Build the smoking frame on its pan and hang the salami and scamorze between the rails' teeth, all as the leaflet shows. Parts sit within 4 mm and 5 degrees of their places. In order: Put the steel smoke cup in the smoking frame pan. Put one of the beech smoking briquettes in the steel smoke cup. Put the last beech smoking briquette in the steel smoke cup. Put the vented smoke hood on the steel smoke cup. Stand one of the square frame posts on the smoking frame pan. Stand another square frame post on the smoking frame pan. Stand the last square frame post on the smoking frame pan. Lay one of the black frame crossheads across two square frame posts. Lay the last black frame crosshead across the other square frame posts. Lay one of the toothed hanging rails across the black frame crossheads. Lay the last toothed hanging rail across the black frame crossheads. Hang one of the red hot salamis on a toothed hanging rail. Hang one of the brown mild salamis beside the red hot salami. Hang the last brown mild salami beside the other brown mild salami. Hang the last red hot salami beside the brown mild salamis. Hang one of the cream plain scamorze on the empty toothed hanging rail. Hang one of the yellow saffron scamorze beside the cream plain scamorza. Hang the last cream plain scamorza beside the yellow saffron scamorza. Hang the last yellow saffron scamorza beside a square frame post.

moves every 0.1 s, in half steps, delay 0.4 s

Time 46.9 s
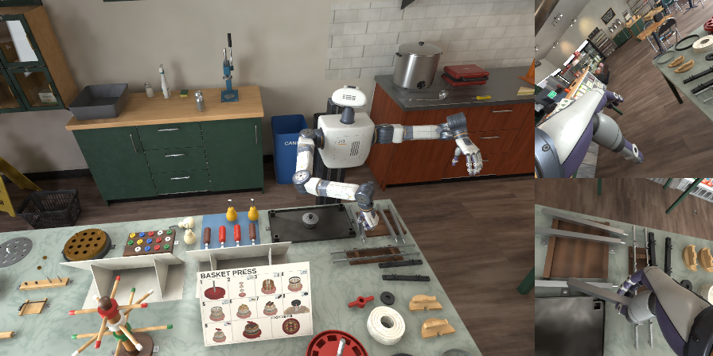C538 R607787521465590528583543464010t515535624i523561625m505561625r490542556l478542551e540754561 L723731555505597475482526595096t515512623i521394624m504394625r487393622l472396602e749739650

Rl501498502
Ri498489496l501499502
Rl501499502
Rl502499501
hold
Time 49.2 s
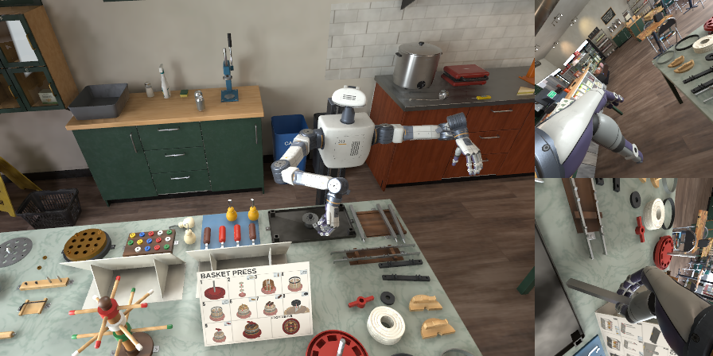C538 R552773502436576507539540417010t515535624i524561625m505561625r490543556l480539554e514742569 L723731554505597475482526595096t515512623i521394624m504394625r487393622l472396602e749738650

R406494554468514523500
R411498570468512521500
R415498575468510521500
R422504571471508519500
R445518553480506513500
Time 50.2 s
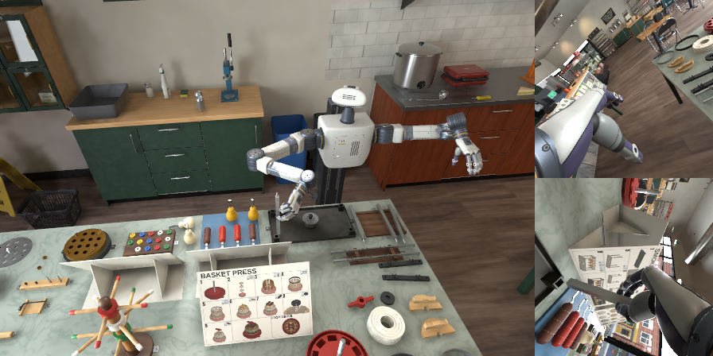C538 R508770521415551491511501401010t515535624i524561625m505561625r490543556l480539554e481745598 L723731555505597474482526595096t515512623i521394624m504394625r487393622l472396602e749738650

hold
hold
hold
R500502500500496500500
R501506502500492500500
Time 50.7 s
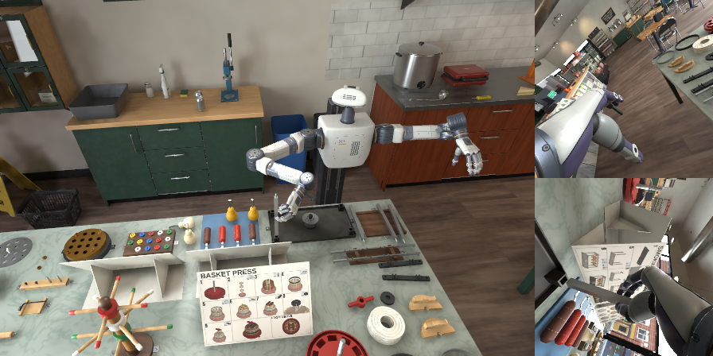C538 R507773522414550491510500401010t515535624i524561625m505561625r490543556l480539554e480746600 L723731555505597475482526595096t515512623i521394624m504394625r487393622l472396602e749738650

R501508502
R501508502
R500508500
R500508500
R500510500
R500512500
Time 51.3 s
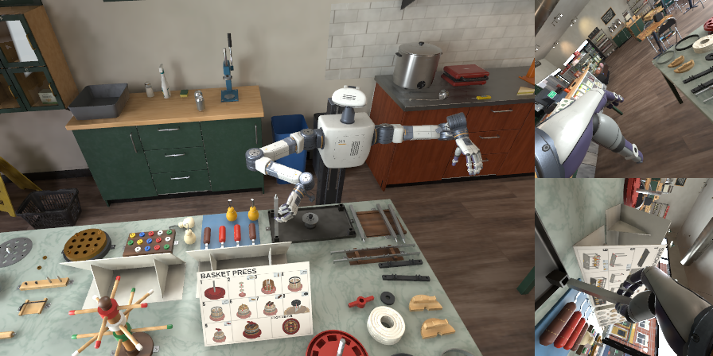C538 R507774522414550488514500401010t515535624i524561625m505561625r490543556l480539554e479746602 L723731555505597475482526595096t515512623i521394624m504394625r487393622l472396602e749738650

R500514500
R500514500
hold
hold
hold
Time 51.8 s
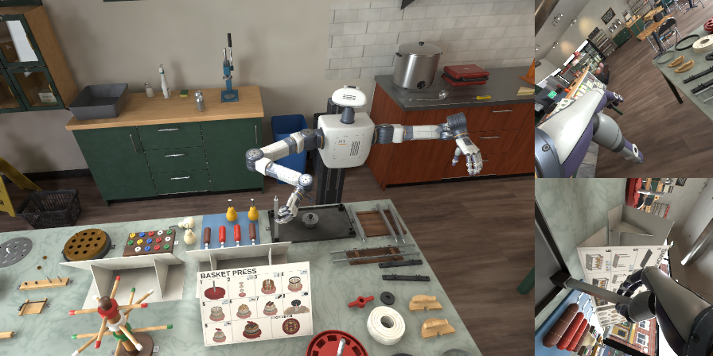C538 R506777522414550488514500401010t515535624i524561625m505561625r490543556l480539554e479747602 L723731555505597475482526595096t515512623i521394624m504394625r487393622l472396602e749738650

R503508501
R503518501
R500526500e498500501
R500528500
R500524500
R500520500
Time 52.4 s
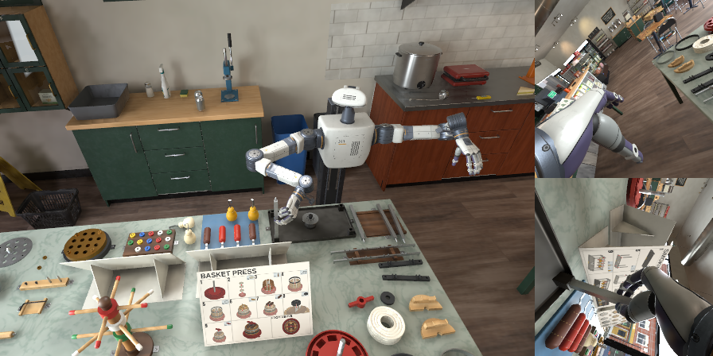C538 R507779522414550488514500401010t515535624i524561625m505561625r490543556l480539554e479748602 L723731555505597475482526595096t515512623i521394624m504394625r487393622l472396602e749738650

R500512500
hold
hold
hold
Rt502516494i499492497m500492496l500500501
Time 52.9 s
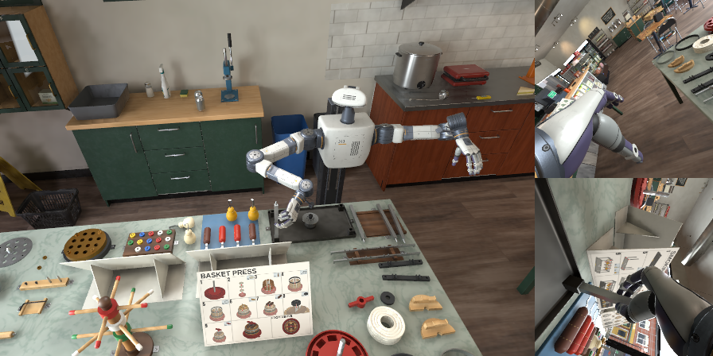C538 R507785522414550488514500401010t515535624i524561625m505561625r490543556l480539554e479749601 L723731555505597475482526595096t515512623i521394624m504394625r487393622l472396602e749738650

Rt501506498i500497499m500497499l500500501
Rt500499500i500501500m500501500l501500500
Rt500497500i500503500m500503500l501500500
Rt500496500i500505500m500505500
Rt501488500i500512500m500511500r500498504l500500502
Ri500508500m500508500
Rt500493500r500498507l500501504
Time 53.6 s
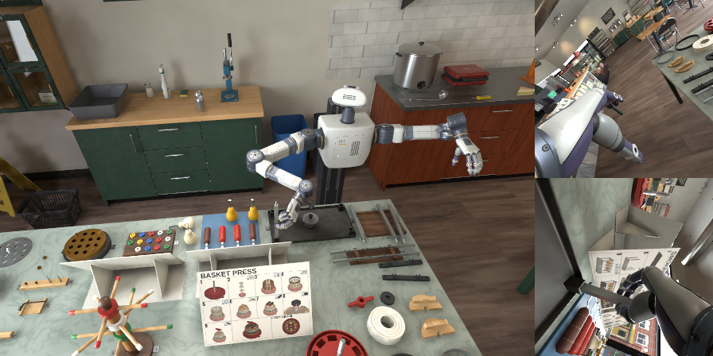C538 R507785522414550488514500401014t514533624i524562625m506562625r490543556l480539554e479749601 L723731555505597475482526595096t515512623i521394624m504394625r487393622l472396602e749738650

Rm501501500l500500503
Rr500500504l500500503
Rr500500502
Rr500500502
R503498501r500500502
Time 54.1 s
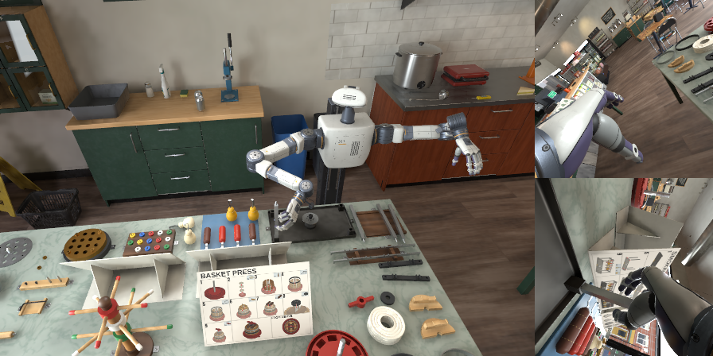C538 R507785522414550488514500401035t515521624i524572625m506572625r490540562l479539557e479749601 L723731555505597475482526595096t515512623i521394624m504394625r487393622l472396602e749738650

R512492501
R528486503501498497500
R547480508503494497500
R560480513507490495500
R571486517513482490500
R575492522518474486500
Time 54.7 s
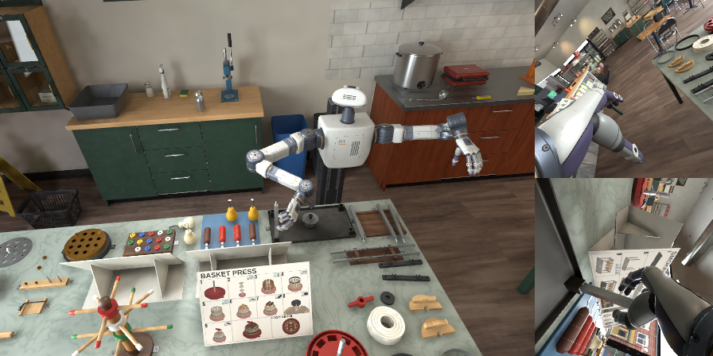C538 R507785523414550488514500401036t515521624i524572625m507572625r490540566l479539559e479749601 L723731555505597475482526595096t515512623i521394624m504394625r487393622l472396602e749738650

R576496523520470485500e507488490
R577496525521470482500e507486490
R578496523521470482500e510488487
R578498523521468482500e510490487
R578498523521468482500 Le500498504
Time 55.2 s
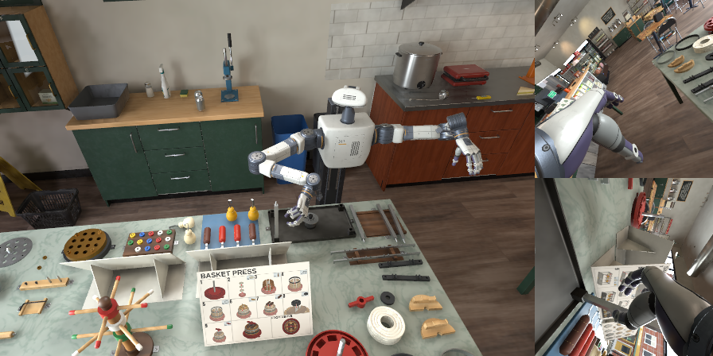C538 R522781526419556482525506403036t515521624i524572625m507572625r490540566l479539559e482748597 L723731555505597475482526595096t515512623i521394624m504394625r487393622l472396602e749738650

R578498523521468482500
R577496521521470482500
R578500523521468484500
R575498522521468482500
R574498520521468482500
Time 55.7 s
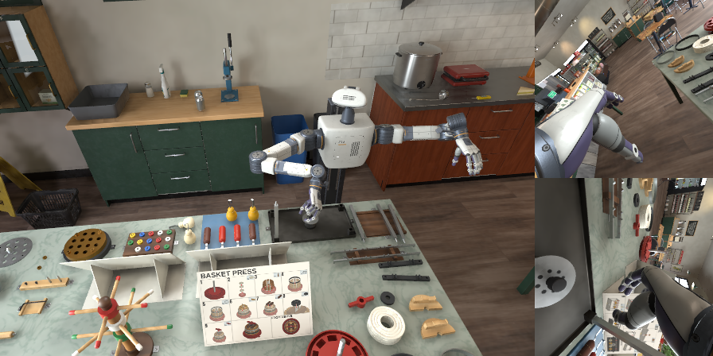C538 R542781531434570474551517416036t515521624i524572625m507572625r490540566l479539559e484745594 L723731555505597475482526595096t515512623i521394624m504394625r487393622l472396602e749739650

R574500520522470481500
R576500519522470481500
R577504521521468482500
R576508519521468482500
R576512519521468482500
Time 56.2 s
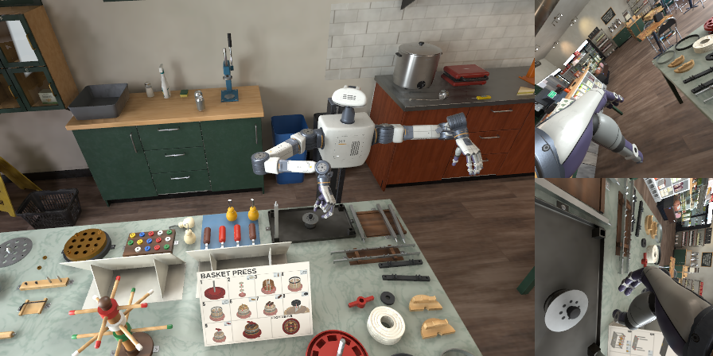C538 R561781536452583472574521436036t515521624i524572625m507572625r490540566l479539559e488744589 L723731555505597475482526595096t515512623i521394624m504394625r487393622l472396602e749738650

R576516519521470482500
R577524521521470482500
R579532520521468482500
R578544518521468482500
R578554518521468484500
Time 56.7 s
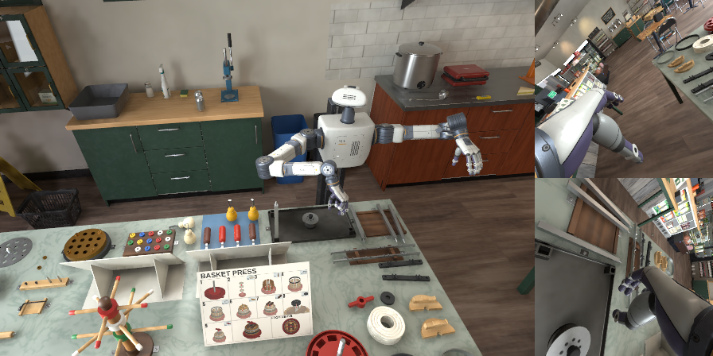C538 R580783541472593478591518462036t515521624i524572625m507572625r490540566l479539559e494746583 L723731555505597475482526595096t515512623i521394624m504394625r487393622l472396602e749738650

R576562519521470484500
R573564518519472483500
R554562513514478487500e538544488
R534556509509486492500e524532494
R515536504505492496500
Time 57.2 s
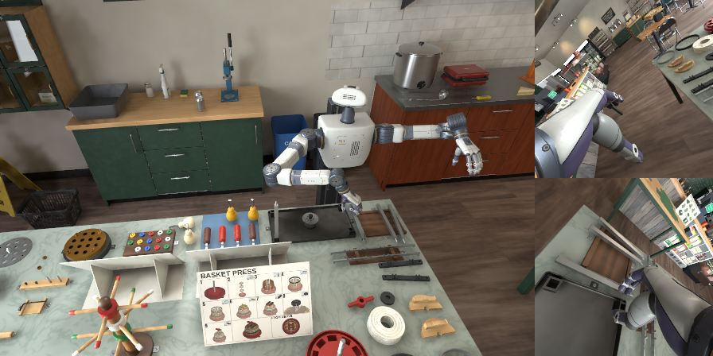C538 R600792547490599490599509490036t515521624i524572625m507572625r490540566l479539559e504755576 L723731555505597475482526595096t515512623i521394624m504394625r487393622l472396602e749738650

R505514502501498497500
hold
hold
hold
hold
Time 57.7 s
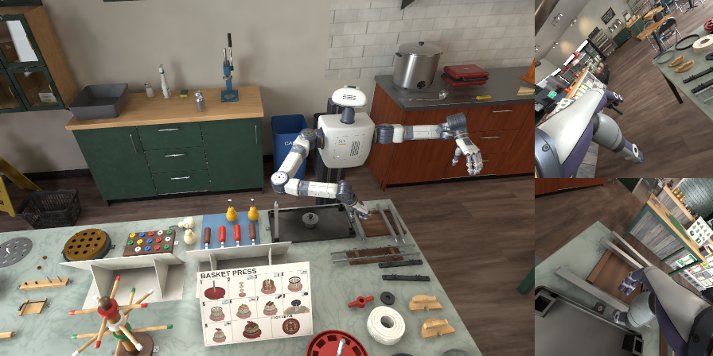C538 R612806550499600500600501507036t515521624i524572625m507572625r490540566l479539559e512764572 L723731555505597475482526595096t515512623i521394624m504394625r487393622l472396602e749738650

Re505528507
Re511550510
Re517566514
Re522564515
Re528570518
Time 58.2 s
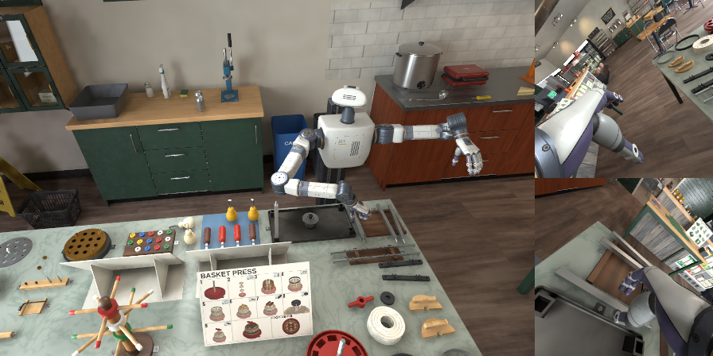C538 R613805550500600500600500507036t515521624i524572625m507572625r490540566l479539559e512764573 L723731555505597475482526595096t515512623i521394624m504394625r487393622l472396602e749738650

Re530566519
Re535564520
Re528546514
hold
hold
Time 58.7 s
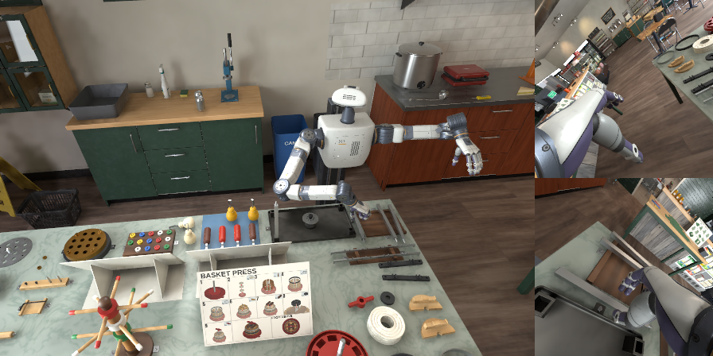C538 R613805550500600500600500507036t515521624i524572625m507572625r490540566l479539559e516778576 L723731555505597475482526595096t515512623i521394624m504394625r487393622l472396602e749738650

hold
R502520504t500503500i500498500m500497500
R501538506i500499500m500499500
R499546507t501510498i499496499m500496499r500500498l500501498
R499536503t500503500i500499500m500499500r499500500l500501500
R500522500t501508499i499496500m500495499r500500498l500500499
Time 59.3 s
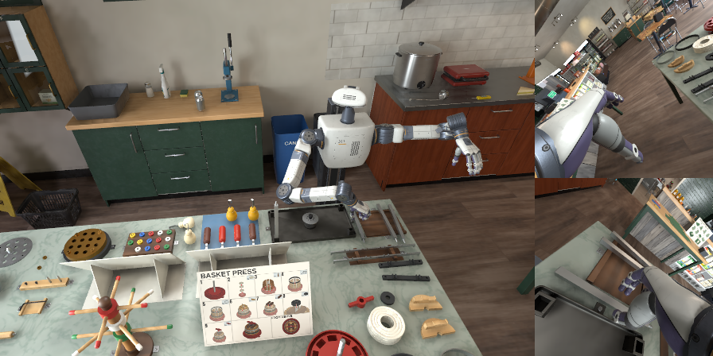C538 R612805550500600500600500507036t515521624i524572625m507572625r490540566l479539559e521788579 L723731555505597475482526595096t515512623i521394624m504394625r487393622l472396602e749738650

Rt500499501i500501501m500500501r500500501l500500501
Rt500496501i500501501m500501501
Rt499494501
Rm500501500
Rt500504500i500495500m500495500
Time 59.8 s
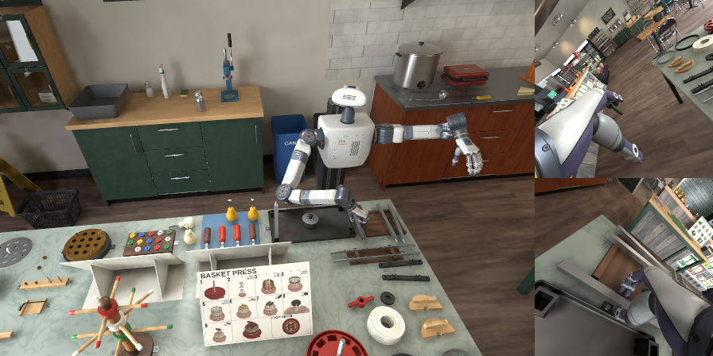C538 R613814551500600500600500507024t515529623i523569625m507568624r490540565l478539559e520791582 L723731555505597475482526595096t515512623i521394624m504394625r487393622l472396602e749738650

Ri500494500
Ri500494500m500495500
Rt500504500i500494500m500495500
Ri500494500m500495500
Rt500503500i500494500m500495500
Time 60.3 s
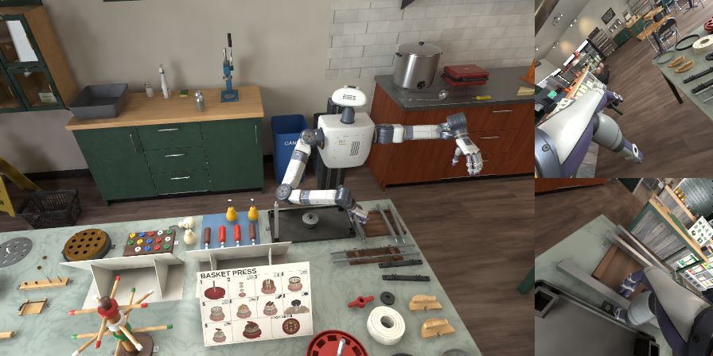C538 R613814551500600500600500507023t515528624i523567626m507566625r490540566l478539559e520791582 L723731555505597475482526595096t515512623i521394624m504394625r487393622l472396602e749738650

Rt500503499i500497499m500498499
Rt501512496i499494497m499495497r500500498l501500498
Rt502520493i498490496m499492496r500500497
Rt502522492i498489496m499491496r500500497l501500497
Ri498488496m500490496r500500497
Rr500500497l500500498
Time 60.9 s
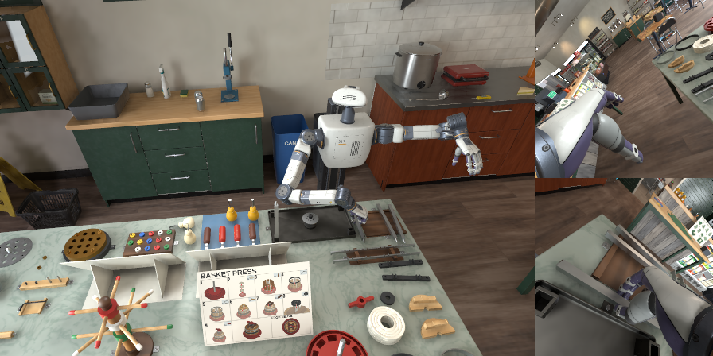C538 R613814551500600500600500507013t515531625i524559626m507560626r490540566l478539559e520791582 L723731555505597475482526595096t515512623i521394624m504394625r487393622l472396602e749738650

Rt502521492r500500497l500500498
Rr500500497l500501498
hold
Rr500501497l500501498
R498484501
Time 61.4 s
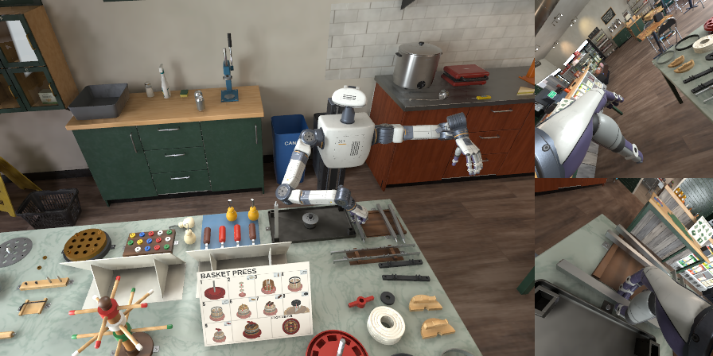C538 R613814551500600500600500507011t515533624i524559626m507559625r490540561l479539556e520791582 L723731555505597475482526595096t515512623i521394624m504394625r487393622l472396602e749738650

R496454502499498498500
R483428501494500496500r499501499l500501498
R462418499488500492500
R436420500479500487500
R414424498470498482500r500502499
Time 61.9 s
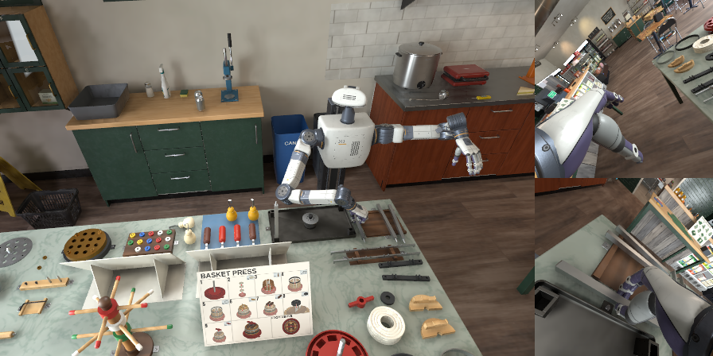C538 R612812551500600500600500507011t515533624i524559626m507559625r490541557l478541552e520791582 L723731554505597475482526595096t515512623i521394624m504394625r487393622l472396602e749738650

R402430500466498478500
R394434498464500479500
R394440496463500481500
R394446492461500482500
R395454489462500484500
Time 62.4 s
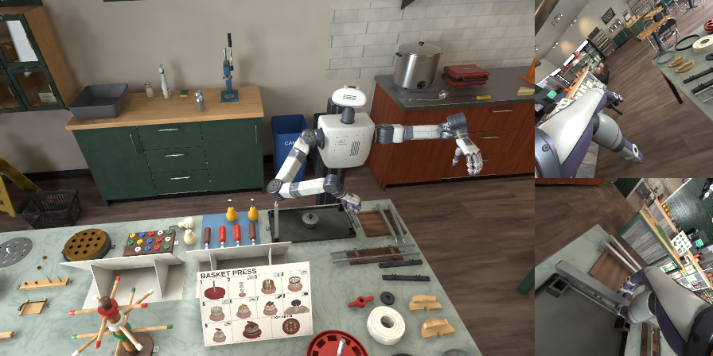C538 R599793550510598484599491508011t515533624i524559626m507559625r490543556l478542551e509785584 L723731554505597475482526595096t515512623i521394624m504394625r487393622l472396602e749738650

R393460486461500486500
R414468488467500490500
R456484493
hold
R501500497
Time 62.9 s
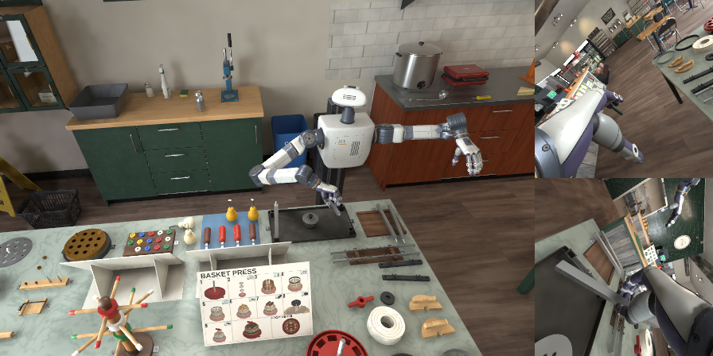C538 R574779547525585454597479513010t515533624i524559626m507559625r490543556l478542550e484777607 L723731555505597474482526595096t515512623i521394624m504394625r487393622l472396602e749738650

hold
Rt503521492l501499502
Rm498490495
Rl501499502
Rm499490495l501498502
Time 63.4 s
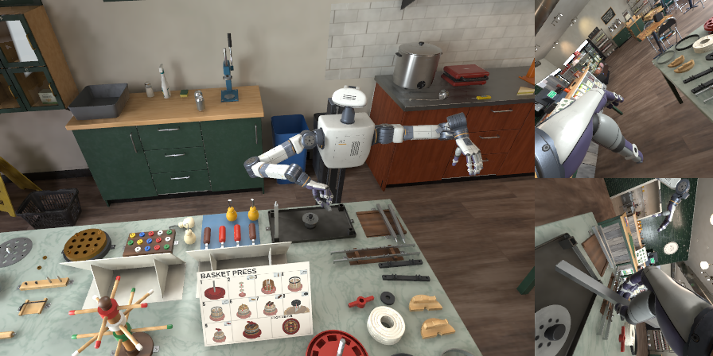C538 R566776545528579445596477516010t515533624i524559626m507559625r490543556l478542550e476772619 L724731554505597475482526595096t515512623i521394624m504394625r487393622l472396602e749738650

hold
Rt502521492
hold
hold
hold
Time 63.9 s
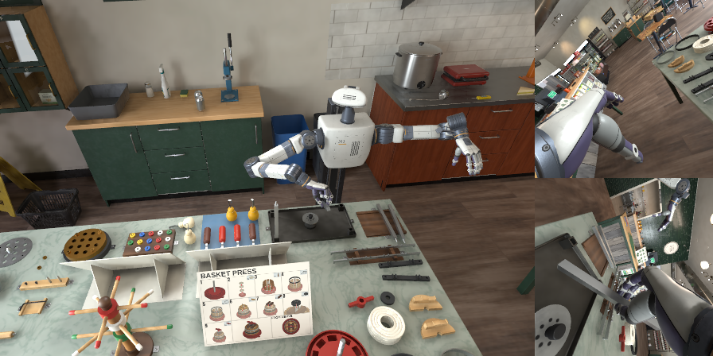C538 R566776546528579445596477516010t516533624i524559626m506559625r490544556l479540553e476772619 L723731554505597475482526595096t515512623i521394624m504394625r487393622l472396602e749738650

hold
R470492496488502497500
R443484490476502495500
R422478486468502492500e490520572
R410476485464500492500e517578564
R400480485461502491500
R395480489458504494500
R397484499459506496500
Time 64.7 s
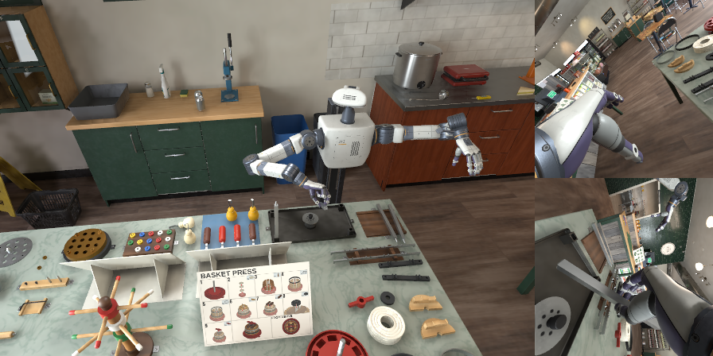C538 R561775544528574439596477516010t516533624i524559626m506559625r490544556l479539553e473769625 L723731554505597475482526595096t515512623i521394624m504394625r487393622l472396602e749738650

R398484512458508499500
R400488526459508501500
R403492543459510505500e553566555
R410496559460512509500e556560563
R418500577463516510500e563558569
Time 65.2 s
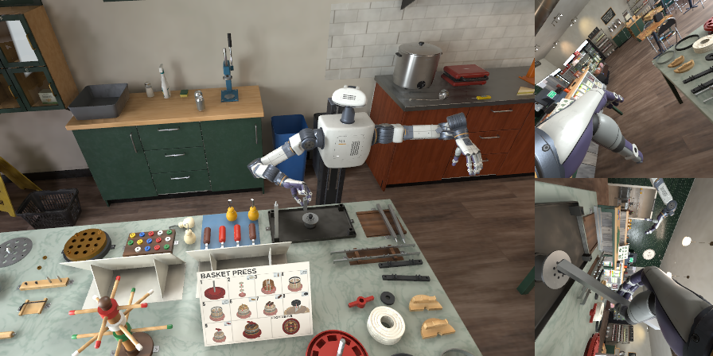C538 R538769541531549418595477522010t516533624i524559626m506559625r490544556l479539553e480789639 L723731554505597475482526595096t515512623i521394624m504394625r487393622l472396602e749738650

R424504590465516511500e572554569
R431508591468516512500e573548562
R441514580473514512500
R459526555480510509500
R477532532489506505500
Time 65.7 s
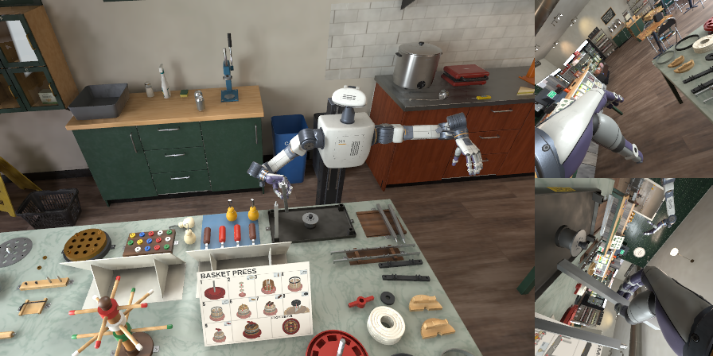C538 R514766552521519404597489519010t516533624i524559626m506559625r490544556l479539553e494806654 L723731554505597475482526595096t515512623i521394624m504394625r487393622l472396602e749738650

R490522513
hold
R502500499500500500500
R502500499
hold
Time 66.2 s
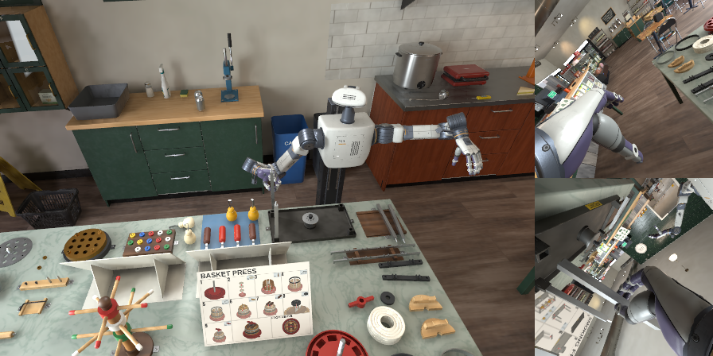C538 R501770569510500401599500510010t516533624i524559626m506559625r490544556l479539553e509814665 L723731555505597475482526595096t515512623i521394624m504394625r487393622l472396602e749738650

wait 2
R500502500501498502500
R500506500500494504500
R500508500
R500508500
R500508500
R500508500
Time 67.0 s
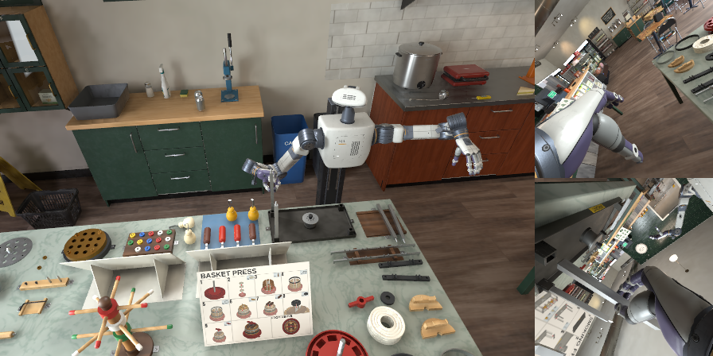C538 R501771569511500401599501511010t516533624i524559626m506559625r490544556l479539553e510815665 L723731555505597475482526595096t515512623i521394624m504394625r487393622l472396602e749738650

R500510500
R500512500
R500514500
R500514500
hold
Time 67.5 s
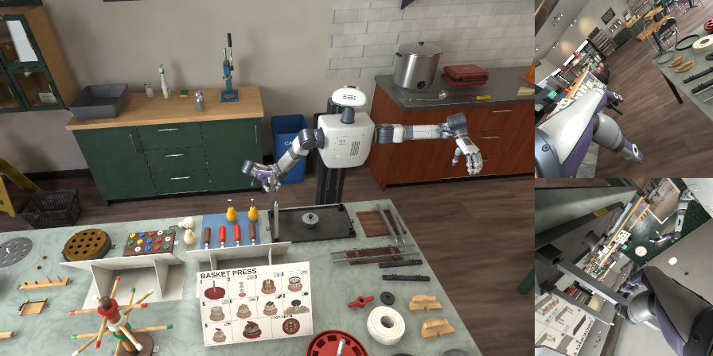C538 R501773569512500401599502512010t516533624i524559626m506559625r490544556l479539553e510815665 L723731555505597475482526595096t515512623i521394624m504394625r487393622l472396602e749738650

hold
hold
R501508502
R501518502
R500526500
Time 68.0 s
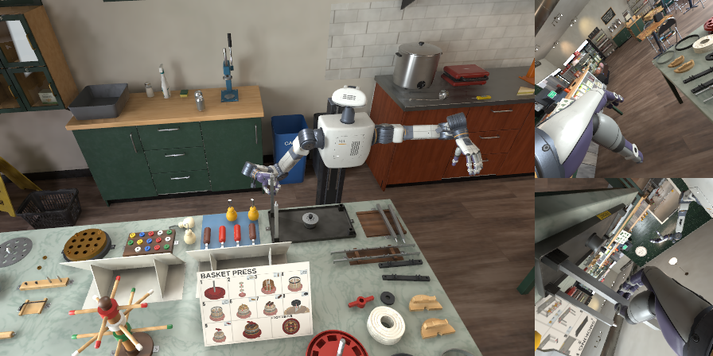C538 R501776569512500401599502512010t516533624i524559626m506559625r490544556l479539553e512816665 L723731555505597475482526595096t515512623i521394624m504394625r487393622l472396602e749738650

R500528500
R500524500
R500520500
Re501498508
R500504500
hold
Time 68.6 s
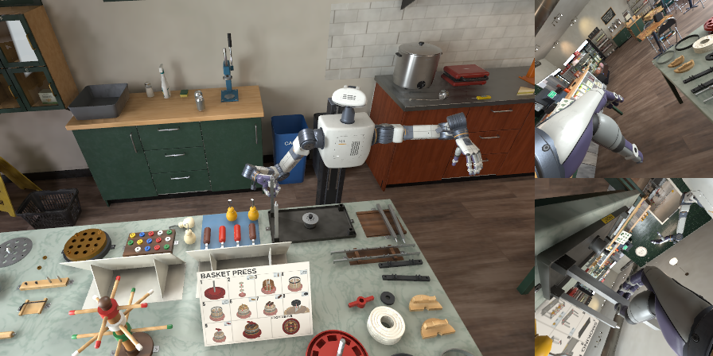C538 R501780569512500401599502512010t516533624i524559626m506559625r490544556l479539553e514817666 L723731555505597475482526595096t515512623i521394624m504394625r487393622l472396602e749738650

hold
hold
Li501500500r500508501l500501501
Li502500500m501500500r500538496l502520507
Li502500500m502500500r502562471l505552498
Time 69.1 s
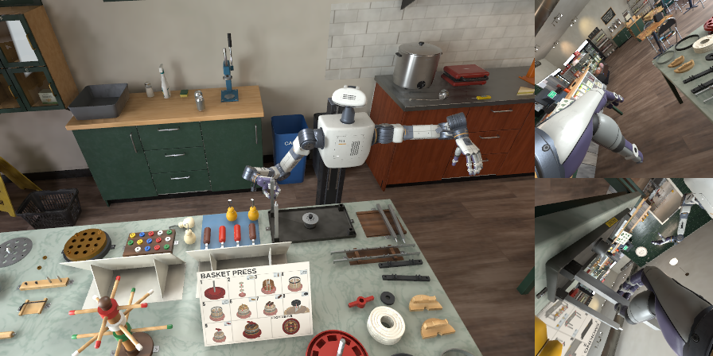C538 R501783569512500401599502512010t516533624i524559626m506559625r490544556l479539553e515817667 L723731555505597475482526595096t515512623i521394624m504394625r487393622l472396602e749738650

Lr502551451l507561471
Lr503523453l505538452
Ll502511465
Ll500499484
Lr500500498l501500497
Rt501511497i499494498m500495498 L494506501502504499500t500489501i500515501m500512500r500500499l500500497
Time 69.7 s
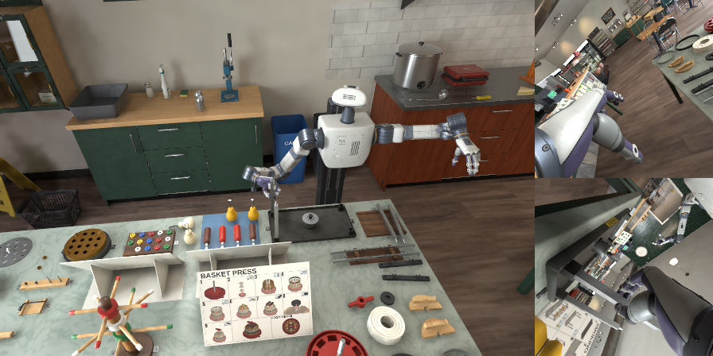C538 R501783569512500401599502512010t516533624i524559626m506559625r490544556l479539553e515817667 L723731555505597475482526595096t515512623i523394624m506394625r490459582l478459587e749738650

Rt499500500i500499500m500499500 L484516498508514499500t500488501
Rt500498500i500502500m500502500 L472528495512524497500t500486501i501512500m500512500
Rt500496500i500504500m500504500 L464534494515530495500t500488500i501511500m500512500
R500500509t500491500i500512500m500511500r500499502l500500502 L458538494517534495500t500488500i500512500m500512500
R497500528t499490500i500512499m500512500r500498506 L456542493518536496500t500488500i500512500m500512500
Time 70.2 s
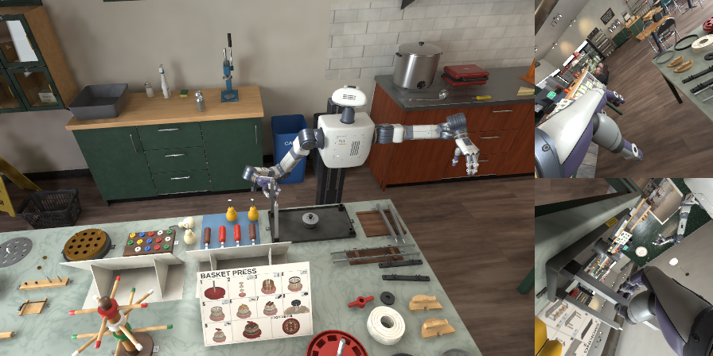C538 R501783569512500401599502512011t516533624i524559626m506559625r490544556l479539553e515817667 L723731555505597475484525595088t515506624i523405626m506401625r490460566l479461560e749738650

R494494546t499494500i500508499m500508500r500499504 L453544492518536496500t500489500i500512500m500512500
R494482562r500497504l500500502 L454546494516536497500t500490500i500505500m500512500
R493462573r500498504 L449548494516536497500t500491500i500505500m500505500
R492444580r500499505 L447550495517536499500t500497500i500503500m500504500
R493438578i500499500l501500502e487478541 L444554492515536500500t500497500
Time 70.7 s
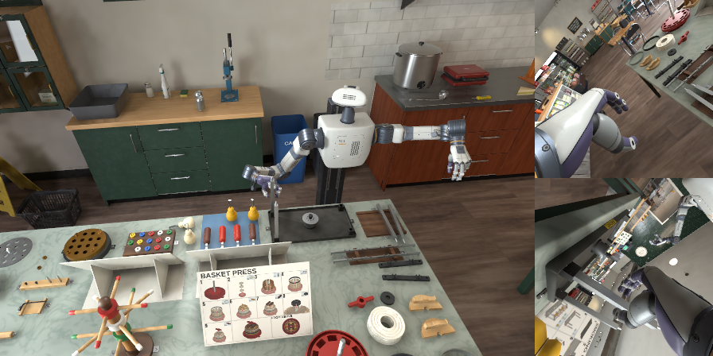C538 R500783572512500401599502512034t515522624i524571625m506571625r490542560l478539555e516817668 L713740554503599488511512599049t515486625i524423626m506420625r490460566l478461559e748738646

R494444566e487478536 L442556493513538501500t500496499i500503499m500504499r500500499
R496460545l501500502 L438558492513538501500t500499500i500501500m500501500r499500500
R496480521 L436560493513538501500
R498494505l500500501 L433564492514538503500t500501500i500499500
L432566490512538503500
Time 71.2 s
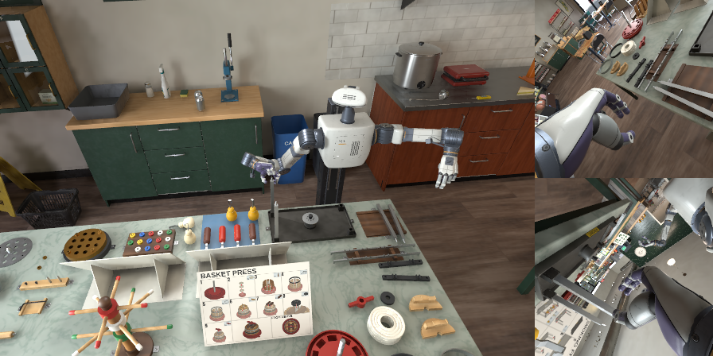C538 R498772590512501401599502512036t515521624i524572625m506572625r490540566l479539558e517814677 L700753552503600500540498591031t515477625i524431626m506430625r490460566l478461559e747739639

L431566491511538504500r501500500e485516450
L431566493511536504500e481516452
L431564493511536506500e477518449
L431566493510538509500
L434564494510538509500
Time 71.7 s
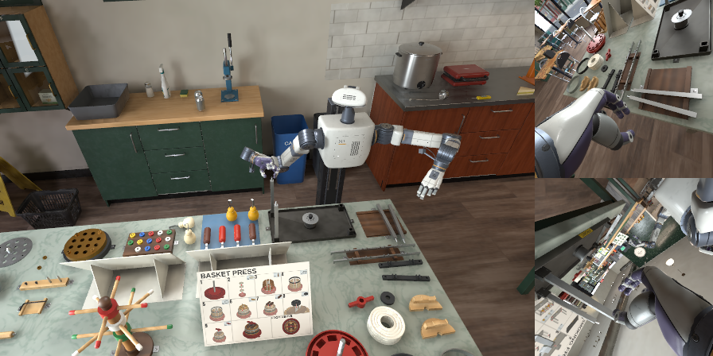C538 R498768595512500401599502512036t515521624i524572625m506572625r490540566l479539559e515812680 L684768551504599510568490573030t515476624i524431625m506431625r489460566l478461559e744743628

L436562493508538509500
L440558493507538510500
L442558493507536512500
L445554494508536514500
L446554495506536515500
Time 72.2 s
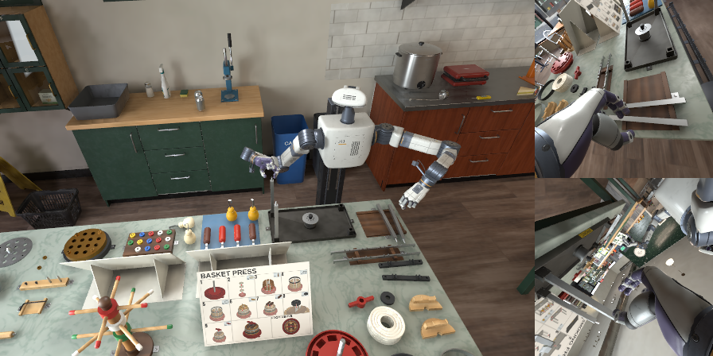C538 R498768594512500401599502512036t515521624i524572625m506572625r490540566l479539559e515812680 L668784550503598518587489547030t515476624i524431625m506431625r490460566l478461559e738748615

L454552499506530513500
L467552504504520509500
L480540504502512505500
L493522503
Le499496498
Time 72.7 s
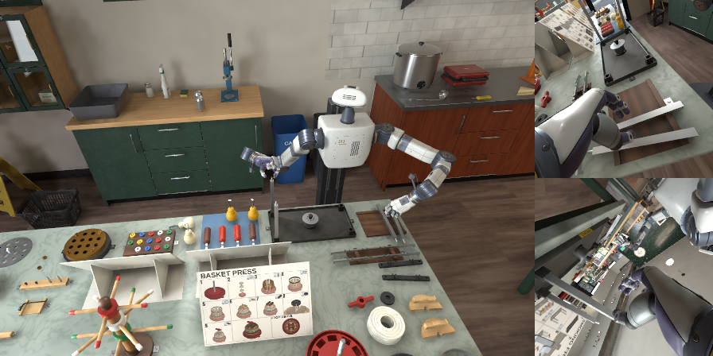C538 R498768594512500401599502512036t515521624i524572625m506572625r490540566l479539559e515812680 L654797548499597524598497517030t515476624i524431625m506431625r490460566l478461559e729757603

hold
L500500500
hold
hold
L499518503
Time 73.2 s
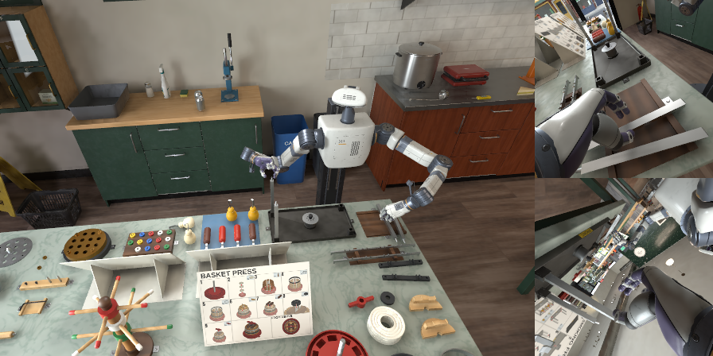C538 R498768595512500401599502512036t515521624i524572625m506572625r490540566l479539559e515812680 L650804549497597526600500510030t515476624i524431625m506431625r490460566l478461559e725762600

L500536504
L499544507
L501536506
L500520504
L499508503
hold
